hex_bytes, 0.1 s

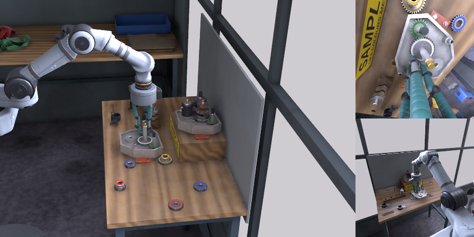R -116 958 1583, 0 100 0, -21 0 -98, 27. Base. Camera 1020, 1 49 87, 100 -2 0

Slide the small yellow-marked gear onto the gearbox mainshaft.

800800800800809801AB4800800800
